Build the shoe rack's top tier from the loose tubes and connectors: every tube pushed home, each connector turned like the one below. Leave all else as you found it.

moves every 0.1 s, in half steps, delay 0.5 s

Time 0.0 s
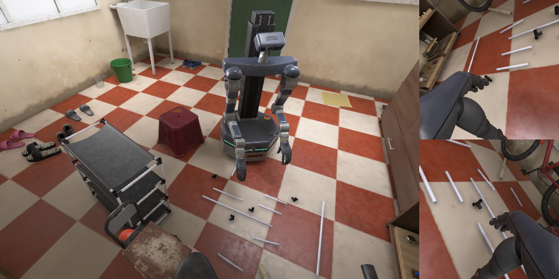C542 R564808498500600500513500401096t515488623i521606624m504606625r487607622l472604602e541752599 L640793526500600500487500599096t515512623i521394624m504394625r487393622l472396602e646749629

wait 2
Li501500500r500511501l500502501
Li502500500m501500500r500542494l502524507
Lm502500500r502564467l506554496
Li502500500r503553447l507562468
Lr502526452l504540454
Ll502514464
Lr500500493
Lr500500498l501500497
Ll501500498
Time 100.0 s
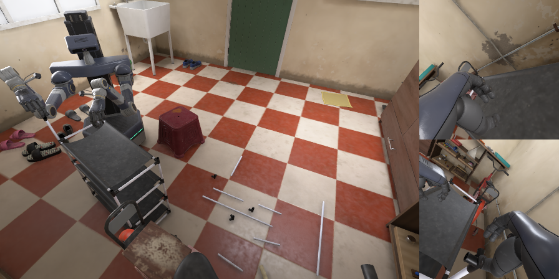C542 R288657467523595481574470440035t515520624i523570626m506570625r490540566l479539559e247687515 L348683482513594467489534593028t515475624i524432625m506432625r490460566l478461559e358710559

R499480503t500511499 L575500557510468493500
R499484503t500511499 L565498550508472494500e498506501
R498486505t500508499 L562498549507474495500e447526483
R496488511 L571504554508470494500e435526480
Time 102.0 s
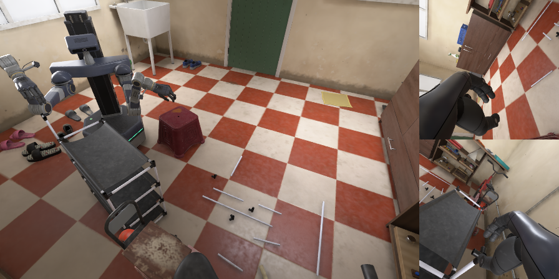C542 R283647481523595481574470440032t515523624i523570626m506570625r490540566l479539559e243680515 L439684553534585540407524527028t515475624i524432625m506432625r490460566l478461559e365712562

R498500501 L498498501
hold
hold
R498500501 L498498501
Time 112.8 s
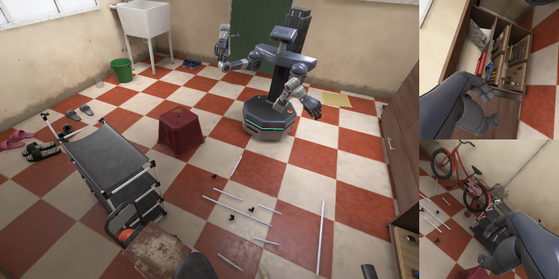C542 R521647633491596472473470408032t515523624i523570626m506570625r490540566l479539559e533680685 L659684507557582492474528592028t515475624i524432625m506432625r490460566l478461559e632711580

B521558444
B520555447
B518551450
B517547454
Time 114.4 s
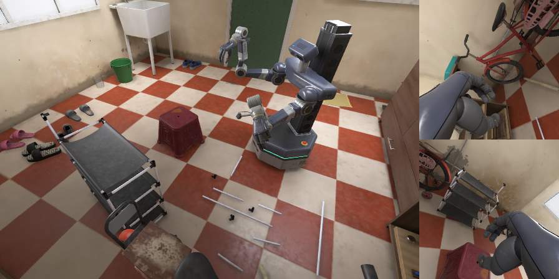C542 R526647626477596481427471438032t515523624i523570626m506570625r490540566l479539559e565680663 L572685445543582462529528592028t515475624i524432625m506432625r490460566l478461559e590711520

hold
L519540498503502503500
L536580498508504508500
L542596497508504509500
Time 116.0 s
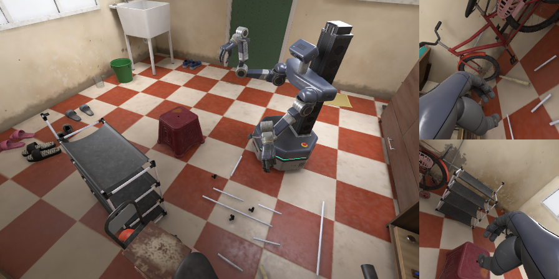C542 R526647626477596482426471439032t515523624i523570626m506570625r490540566l479539559e566680662 L588730443528591471534519592028t515475624i524432625m506432625r490460566l478461559e609744528

L543594499509504507500
L541596500509504507500
L540596498508504509500
L542594497508502509500
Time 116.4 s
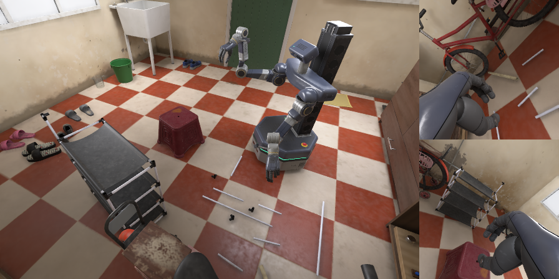C542 R526647626477596482426471439032t515523624i523570626m506570625r490540566l479539559e566680662 L596752443521595476535515592028t515475624i524432625m506432625r490460566l478461559e623754533

L542594497508504509500
L540594498508504509500
L540596498508504509500
L540596498508504508500
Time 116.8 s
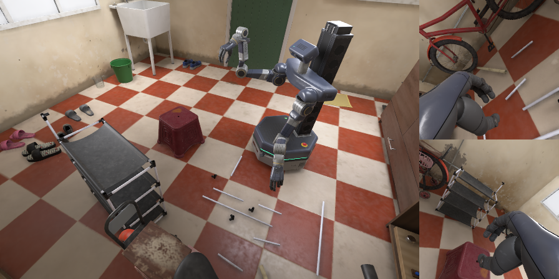C542 R526647626477596482426471439032t515523624i523570626m506570625r490540566l479539559e566680662 L605773443515597482537511592028t515475624i524432625m506432625r490460566l478461559e637760538

L542594497508504508500
L540594496508504509500
L538588497508504508500
L523552499504502505500
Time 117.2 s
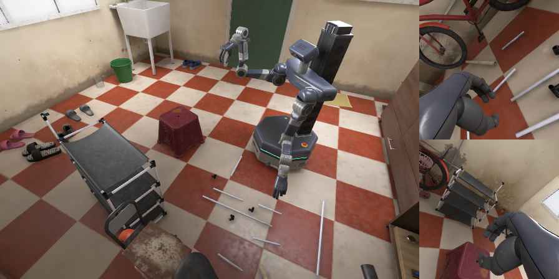C542 R526647626477596482426471439032t515523624i523570626m506570625r490540566l479539559e566680662 L613791443508599488539508592028t515475624i524432625m506432625r490460566l478461559e648762543

L509516501
hold
hold
hold
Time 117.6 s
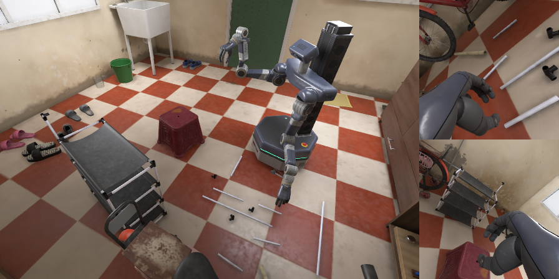C542 R526647626477596482426471439032t515523624i523570626m506570625r490540566l479539559e566680662 L623815442501600495542504591028t515475624i524432625m506432625r490460566l478461559e650762543

hold
L497540499
L497578497
L497582499
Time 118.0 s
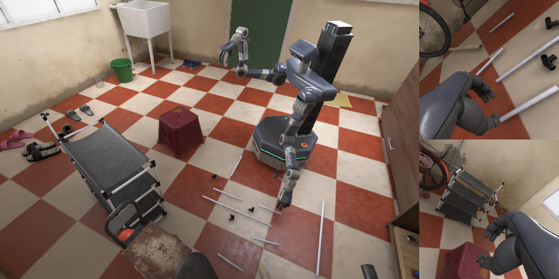C542 R526647626477596482426471439032t515523624i523570626m506570625r490540566l479539559e566680662 L626822442499600497542503591028t515475624i524432625m506432625r490460566l478461559e649762542

L497564499
L499548498
L500538500
L500526500
L500516500
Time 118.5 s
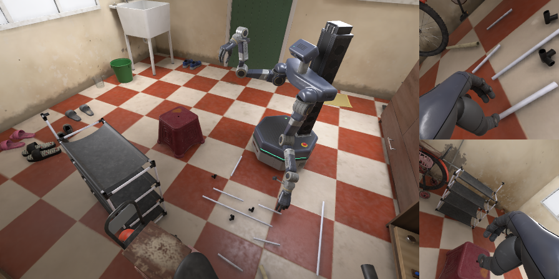C542 R526647626477596482426471439032t515523624i523570626m506570625r490540566l479539559e566680662 L625831442499600497542503591028t515475624i524432625m506432625r490460566l478461559e647762540

L500506500
Lt500500501
hold
hold
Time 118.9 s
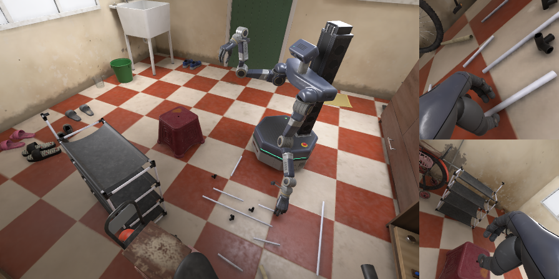C542 R526647626477596482426471439032t515523624i523570626m506570625r490540566l479539559e566680662 L625843442499600497542503591028t515475624i524432625m506432625r490460566l478461559e643761536

Lt500496500i500504500m500504500
Lt500494500m500505500
Li500505500m500505500
Lt500493500i500505500m500505500
Lt500493499i500505500m500505500
L500500500t500493499i500505500m500505500
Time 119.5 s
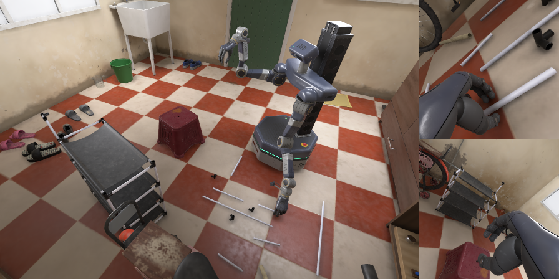C542 R526647626477596482426471439032t515523624i523570626m506570625r490540566l479539559e566680662 L625845442499600497542503591028t515475625i524432625m506432625r490460566l478461559e643761535

Lt500492499i500505500m500505500
Li500505500m500505500
Lt499500500i500505500m500501500
Lt500497499i499501500m500502499
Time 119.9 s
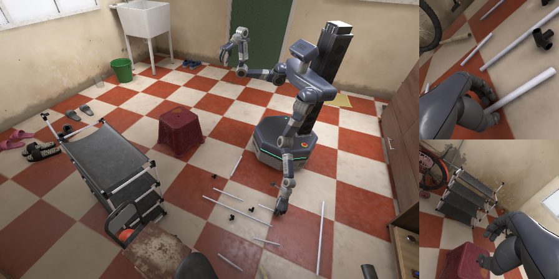C542 R526647626477596482426471439032t515523624i523570626m506570625r490540566l479539559e566680662 L625845442499600497542503591020t515472625i524437625m506437626r490460566l478461559e643761535

Lt500492497i499502498m500503497r500500498l501500499
Lt501487496i499503498m500505497r500500497l501500497
L500500500t501489497
L500500500i499505498r500500497
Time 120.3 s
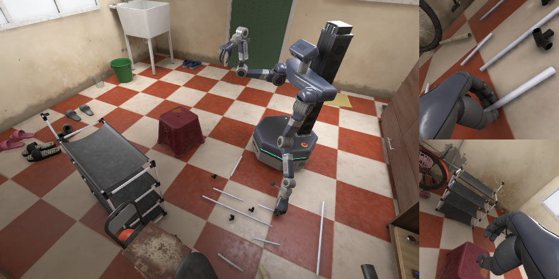C542 R526647626477596482426471439032t515523624i523570626m506570625r490540566l479539559e566680662 L625845442499600497542503591010t515466625i524442626m506442626r490460566l478461559e643761535

Lr500500497l501499497
L500502500
Li499505499r500500497
Lr500500497l500500498
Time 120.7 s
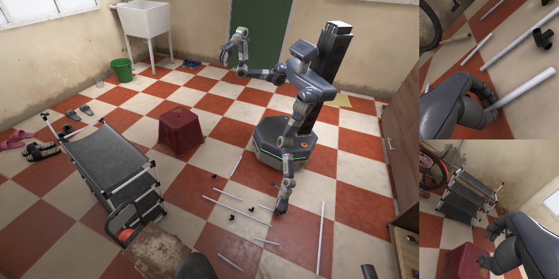C542 R526647626477596482426471439032t515523624i523570626m506570625r490540566l479539559e566680662 L625845442499600497542503591008t515465624i524443625m506443625r490460564l479461558e643761535

hold
hold
Lr500499498l500499499
hold
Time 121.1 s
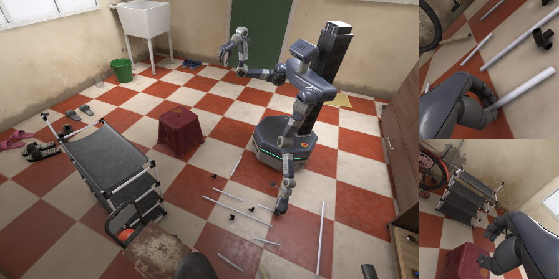C542 R526647626477596482426471439032t515523624i523570626m506570625r490540566l479539559e566680662 L625845442499600497542503591007t515465624i524443625m506443625r490460561l479460555e643761535

hold
Lr499499499l500499499
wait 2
R502524484492502492500e500522511 L500494500r500498499
R501550467483506486500e503550516 L500484500
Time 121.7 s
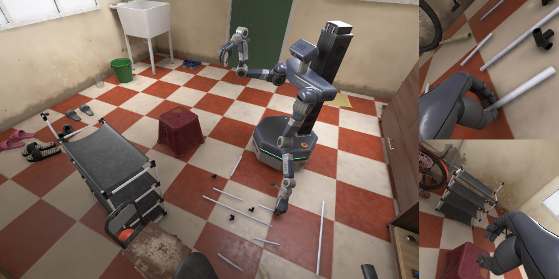C542 R526647626477596482426471439032t515523624i523570626m506570625r490540566l479539559e566680662 L625845442499600497542503591007t515465624i524443625m506443625r490459557l479459552e643761535

R501562461479508481500e503560518 L500470500
R503562462479506481500e507558521 L498460501
R503560462480506483500e510556524 L495448504
R501562461479506481500e514554527 L493444509503500501500
R502560460479506481500e514550522 L484442520508502503500
R503562462479506481500 L474444531514506507500
